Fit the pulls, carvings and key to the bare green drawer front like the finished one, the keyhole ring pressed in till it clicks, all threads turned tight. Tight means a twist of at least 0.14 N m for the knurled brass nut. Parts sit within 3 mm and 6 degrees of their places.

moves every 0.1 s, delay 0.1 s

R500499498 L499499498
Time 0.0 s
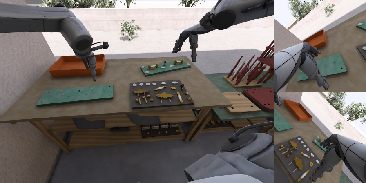C543 R555553377500600500459500591103t509490633i525612635m507613635r489613631e614483281 L442576373500600500542500409104t509510633i525388635m506387635r489387631e395505286 E475542

hold
L500499499r499511501
Lr499545493
Li501500500r500563468
Lr501551444
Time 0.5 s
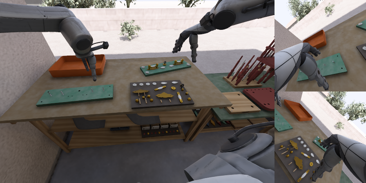C543 R555553377500600500459500591103t509490633i525612635m507613635r489613631e614483281 L442576373500600500542500409104t509510633i525388635m506387635r487435621e395505286 E475542

Lr502522452
hold
Lr500500492
hold
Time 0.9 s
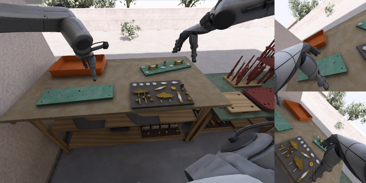C543 R555553377500600500459500591103t509490633i525612635m507613635r489613631e614483281 L442576373500600500542500409104t509510633i526388635m506387635r489457573e395505286 E475542

B500500497
B501498487
B501496475
B502495463
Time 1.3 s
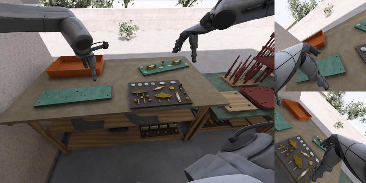C543 R555553377500600500459500591103t509490633i525612635m507613635r489613631e614483282 L442576373500600500542500409104t509510633i526388635m506387635r489457571e396505286 E475542

B502494452
B502492441
B502491433
B503491428
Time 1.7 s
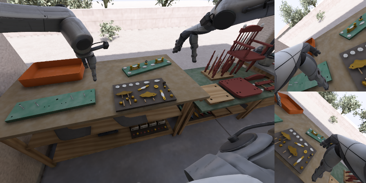C543 R555553377500600500459500591103t509490633i525612635m507613635r489613631e614483281 L442576373500600500542500409104t509510633i526388635m506387635r489457571e395505286 E475542

B503490425
B503490423
B503490424
B503490427
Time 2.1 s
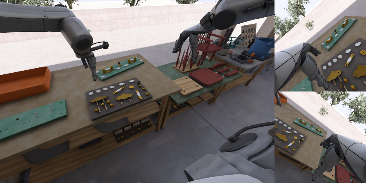C543 R555553377500600500459500591103t509490633i525612635m507613635r489613631e614483281 L442576373500600499542500409104t509510633i526388635m506387635r489457571e395505286 E475542

B503490432
L499499498 B503492438
B502493448
R498498498 B502495458
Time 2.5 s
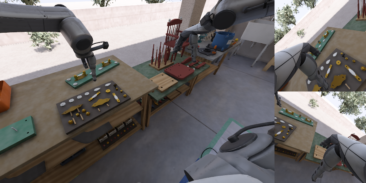C543 R554553377500600500459500591103t509490633i525612635m507613635r489613631e613483281 L442576373500600499542500409104t509510633i526388635m506387635r489457571e394505286 E475542

B501496470
B501498482
hold
hold
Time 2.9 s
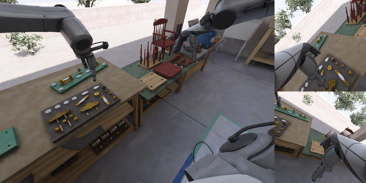C543 R554553377500600500459500591103t509490633i525612635m507613635r489613631e613483281 L441576373500600500542500409104t509510633i526388635m506387635r489457571e394505286 E475542

hold
hold
hold
hold
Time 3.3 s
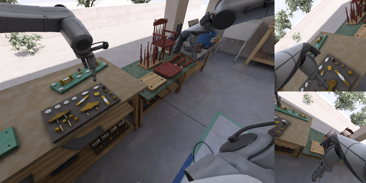C543 R555553377500600500459500591103t509490633i525612635m507613635r489613631e614483282 L442576373500600500542500409104t509510633i526388635m506387635r489457571e395505286 E475542

hold
hold
R499500498 L499501498
R500506498e500508503 L500506498e501509502
R500514498e500517503 L500514499e501518502
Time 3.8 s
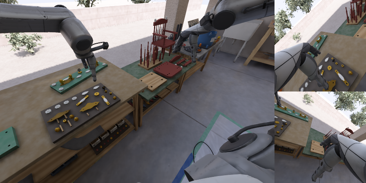C543 R554554377500600500459500591103t509490633i525612635m507613635r489613631e614483282 L442576373500600500542500409104t509510633i526388635m506387635r489457571e395505286 E475542

R500522499e500523504 L500522499e501524502
R500524499e500523504 L499524499e501524502
R500523498e500522504 L499523499e501524502
R499518498e500522503 L500519498e501522501
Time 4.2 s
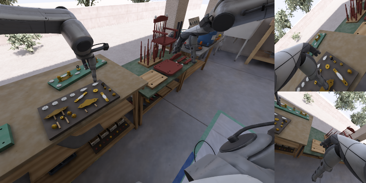C543 R555555377500600500458500591103t509490633i525612635m507613635r489613631e614483282 L442577373500600500542500409104t509510633i526388635m506387635r489457571e395505286 E475542

R499511498e500520502 L500511498e501517500
hold
R500498498
hold
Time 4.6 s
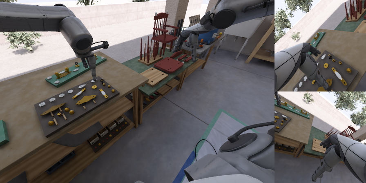C543 R554553377500600500459500591103t509490633i525612635m507613635r489613631e614483281 L442575373500600500542500409104t509510633i526388635m506387635r489457571e395504286 E475542

hold
hold
E506500
E527498
E558496
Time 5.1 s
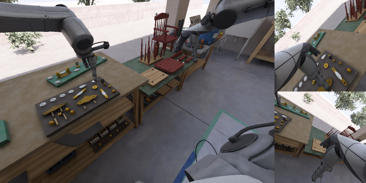C543 R559553375500600500461500592103t509490633i525612635m507613635r489613631e615483278 L446576374500600500539500408104t509510633i526388635m506387635r489457571e397505289 E477542

E592494
E619493
E634492
E634492
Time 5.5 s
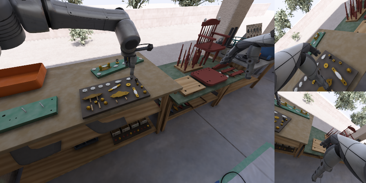C541 R616554335500600500505500600103t509490633i525612635m507613635r489613631e625484223 L514576382500600500496500400104t509510633i526388635m506387635r489457571e433505327 E503540

E619492
E589494
E553496
hold
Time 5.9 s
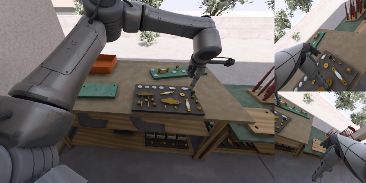C539 R650554275500600500546500589103t509490633i525612635m507613635r489613631e611485170 L577577361500600500454500411104t509510633i526388635m506387635r489457571e480506345 E528539

hold
hold
hold
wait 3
L499500498499499499500
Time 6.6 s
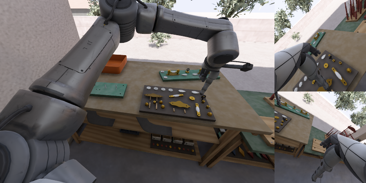C539 R652555270500600500549500587103t509490633i525612635m507613635r489613631e609485166 L582577359500600500451500413104t509510633i526388635m506387635r489457571e484506346 E529539

L499501494496498497500
L500503489492496495500
L501506484488494493500e497505504
L502507479484491491500e496505504
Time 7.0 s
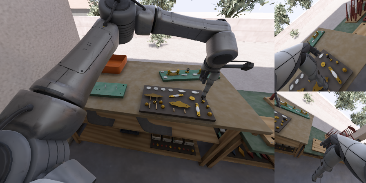C539 R652555270500600500549500587103t509490633i525612635m507613635r489613631e609485166 L583579354507599489456493410104t509510633i526388635m506387635r489457571e483507347 E529539

L502506474480488489500e493508506
L502505470476485488500e492510507
L503503467472481487500e490512508
L503500464467478487500e488513509
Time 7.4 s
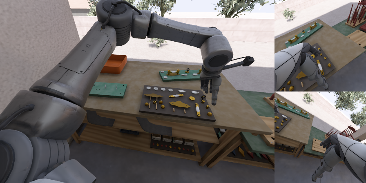C539 R652555270500600500549500587103t509490633i525612635m507613635r489613631e609485166 L585581340529588461473468409104t509510633i526388635m506387635r489457571e479510349 E529539

L502495463463474487500e486515510
L502490465459471489500e484517511
L502486468455468491500e484519511
L503480473451465493500e482518510
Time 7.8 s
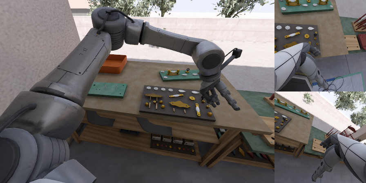C539 R652555270500600500549500587103t509490633i525612635m507613635r489613631e609485166 L589576324563549440499423436104t509510633i526388635m506387635r489457571e473516353 E529539

L502474479447463495500e481517509
L502468486443461496500e479517509
L503461496439458498500e479516508
L504455508435457499500e478516507
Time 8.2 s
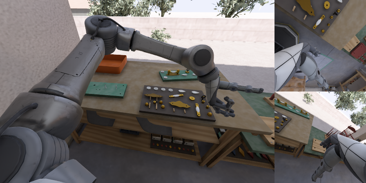C539 R652555270500600500549500587103t509490633i525612635m507613635r489613631e609485166 L592561319595504468510402518104t509510633i526388635m506387635r489457571e464521356 E529539

L504448522431455497500e476513506
L502444537428453495500e476508504
L497446550428454494500
L490454557431454493500
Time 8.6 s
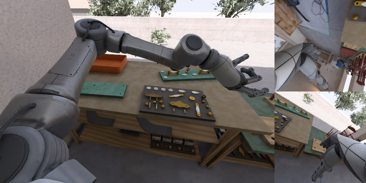C539 R652555270500600500549500587103t509490633i525612635m507613635r489613631e609485166 L593539337593503537466466587104t509510633i526388635m506387635r489457571e455522357 E529539

L482464560434455492500
L474478557438456492500
L467492553442457493500
L461503545446457494500
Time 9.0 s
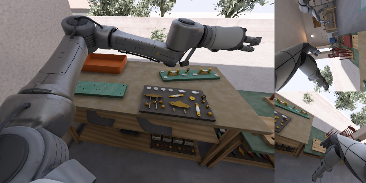C539 R652555270500600500549500587103t509490633i525612635m507613635r489613631e609485166 L583531362558549565419540542104t509510633i526388635m506387635r489457571e446518356 E529539

L456512536450458495500e485500499
L452519527455459496500e487499498
L450524518460460498500
L449524511465462500500
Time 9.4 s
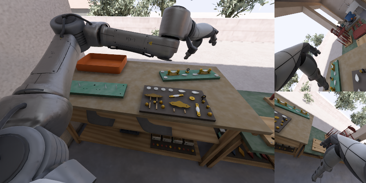C539 R652555270500600500549500587103t509490633i525612635m507613635r489613631e610485166 L562541374528586543421546459104t509510633i526388635m506387635r489457571e439517355 E529539

L450523504470464501500
L452521498475466503500
L454518494480470505500e494495497
L458515493484474506500e495497498
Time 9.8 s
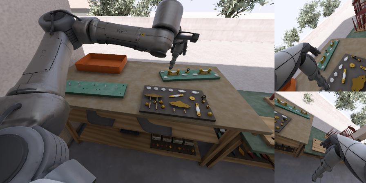C539 R652555270500600500549500587103t509490633i525612635m507613635r489613631e610485166 L542551373512598516453520414104t509510633i526388635m506387635r489457571e434515353 E529539

L463512492487477506500e496499499
L469509492490481505500
L475506493493486505500
L481503494496490504500
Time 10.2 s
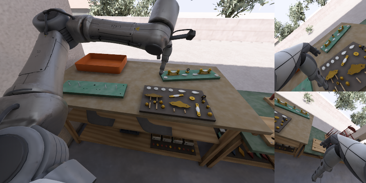C539 R652555270500600500549500587103t509490633i525612635m507613635r489613631e610485166 L528556369503600502478503402104t509510633i526388635m506387635r489457571e431514352 E529539

L488501496497494503500
hold
hold
hold
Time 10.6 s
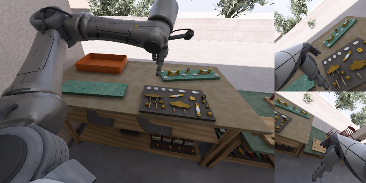C539 R652555270500600500549500587103t509490633i525612635m507613635r489613631e610485166 L525556368500600500484500401104t509510633i526388635m506387635r489457571e431514352 E529539

hold
L498499499
hold
L498499499
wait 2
L498504502t501496501i500503501m500502500
L497511505499499501500t501492501i500507501m500506500
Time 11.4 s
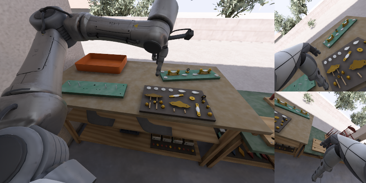C539 R652555270500600500549500587103t509490633i525612635m507613635r489613631e610485166 L525556368500600500484500401104t509510633i526388635m506387635r489457571e431514352 E529539

L496524510496499501500t502490500i500509500m500509500
L496534515494500501500t502490500i500510499m500510500
L495542519493500502500t502490500i500509499m500510500
L495546520493500502500t502490500i500510500m500511500
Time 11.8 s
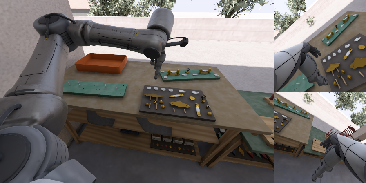C539 R652555270500600500549500587103t509490633i525612635m507613635r489613631e610485166 L524568373498600493484493402082t511497634i526400635m506398635r489457571e430521354 E529539

L495549520492500502500t502490500i500510500m500511500
L495547519492499502500t502490500i500510500m500511500
L495542515494499501500t501497500i500505500m500505500e504521505
L496535511496500501500t500497500i500505500m500505500e501515503
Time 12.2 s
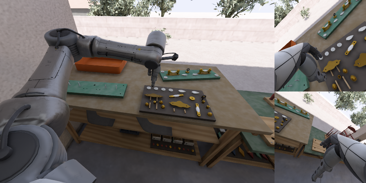C539 R652555270500600500549500587103t509490633i525612635m507613635r489613631e610485166 L522589381494598481486480403056t513485634i526413635m506412635r489457571e431532357 E529539

L497525505t500498500i500502500m500502500
L499515501t501483497i499509499m500509498r500499498
L500507499t500499500i500501500m500501500r500499500
L499502499
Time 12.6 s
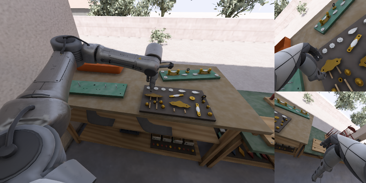C539 R652554270500600500549500587103t509490633i525612635m507613635r489613631e609485166 L521598384493597478485478404040t514475633i525420635m506419634r489456570e431535358 E529539

Lt499507501
L499499500
hold
hold
L503503500500500499500
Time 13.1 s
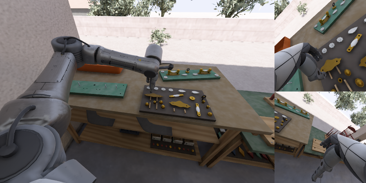C539 R652554270500600500549500587103t509490633i525612635m507613635r489613631e610485166 L521599384494597479486478404050t513482634i526417635m506416635r489456571e431535358 E529539

L507508501
L508516501499500498500
L506521499
L503519497
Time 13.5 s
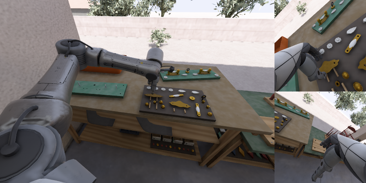C539 R652554270500600500549500587103t509490633i525612635m507613635r489613631e609485166 L524605384495597477485477404050t513482634i526417635m506416635r489456571e433539359 E529539

L500512497500500499500
L499506497
hold
L499501499
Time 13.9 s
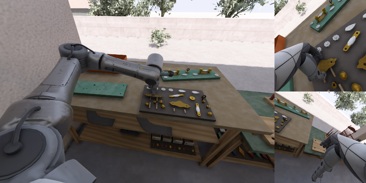C539 R652554270500600500549500587103t509490633i525612635m507613635r489613631e610485166 L525609383496597478485477404050t513482634i526417635m506416635r489456571e433541359 E529539

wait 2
Lt500498500i500501500m500502500
Lt501494500i500504500m500505500
hold
Li500504500m500505500
Lt501497500i500504500m500505500
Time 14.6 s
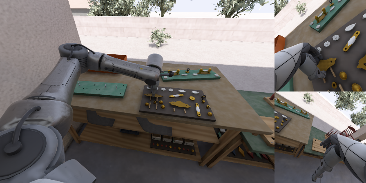C539 R652554270500600500549500587103t509490633i525612635m507613635r489613631e610485166 L525609383496597478485477404041t514477634i526420635m506421635r489456571e433542359 E529539

Lt500501500m501500500
Li500504500
Li500504500m500499500
Lt500501500i500504500
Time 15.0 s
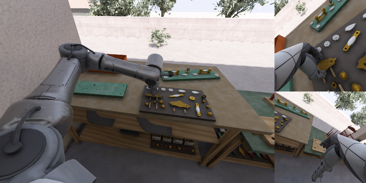C539 R652554270500600500549500587103t509490633i525612635m507613635r489613631e610485166 L525609383496597477485477404040t514478634i526423635m507421635r489456571e433542359 E529539

Li500505500
Li500505500
Li500506500
Li499506500
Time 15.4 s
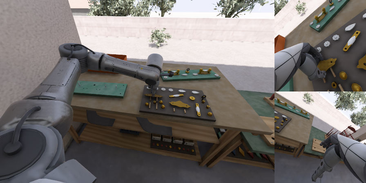C539 R652554270500600500549500587103t509490633i525612635m507613635r489613631e610485166 L525609383496597477485477404039t514479634i526426636m507421636r489456571e433542359 E529539

Li499507499
Lt500499500i499503499m500501500
Lt501492499i499505498m500504499r500500499
Lt501485498i499508498m500507498r500500497
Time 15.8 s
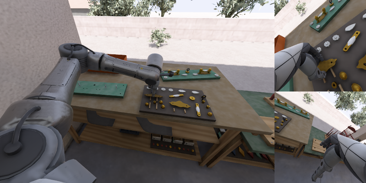C539 R652554270500600500549500587103t509490633i525612635m507613635r489613631e610485166 L525609383496597477485477404038t514479634i526428636m507422635r489456571e433542359 E529539

Lt501481496i499510497m500508497
Lt501486497m500505498r500500497
Lt501486497r500500497
Lt501486497r500500497
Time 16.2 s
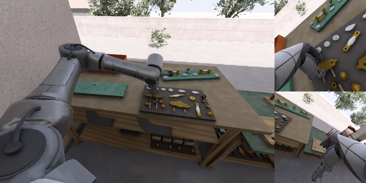C539 R652554270500600500549500587103t509490633i525612635m507613635r489613631e610485166 L525608383496597477485477404031t515474634i526429635m507425634r489456567e433541359 E529539

Lt501486497r500499497
L499500499t501486497r500499497
L499498499t501486497r500499497
L499495499t501486497r500499497
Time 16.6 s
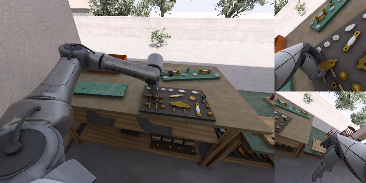C539 R652554270500600500549500587103t509490633i525612635m507613635r489613631e610485166 L525608383496597477485477404031t515474634i526429635m507425634r489455563e433541359 E529539

L499488499t501486497
L499483499t501486497r500499498
L499482499t501486497
L499485500t501486497
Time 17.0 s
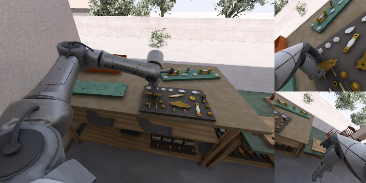C539 R652554270500600500549500587103t509490633i525612635m507613635r489613631e609485166 L525603383496597477485477404031t515474634i526429635m507425634r489454560e433539358 E529539

L499490500t501486497
L499495500t501486497
Lt501486497
Lt501486497
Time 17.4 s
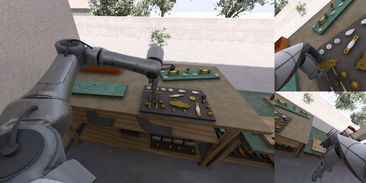C539 R652554270500600500549500587103t509490633i525612635m507613635r489613631e610485166 L525600383496597477485477404031t515474634i526429635m507425634r489454560e433537358 E529539

Lt501486497
Lt501486497
L500498499t501486497
L499492499t501486497e502495500
L497486500t501486497e497489498
L483482502501500500500t501486497
L468482505501500500500t501486497
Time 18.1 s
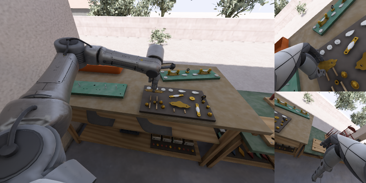C539 R652554270500600500549500587103t509490633i525612635m507613635r489613631e609485166 L524597383496597478485477404031t515474634i526429635m507425634r489454560e430534357 E529539

L455485509502500499500t501486497
L447493510502499499500t501486497
L444497510502499499500t501486497
L444499510502499500500t501486497
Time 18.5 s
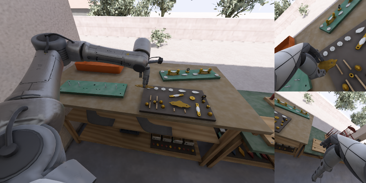C539 R652554270500600500549500587103t509490633i525612635m507613635r489613631e610485166 L504592387498598481485480403031t515474634i526429635m507425634r489454560e411531350 E529539

L445499510503499500500t501486497e458492475
L445499510t501486497
L445499510502499500500t501486497
L445499510503499500500t501486497
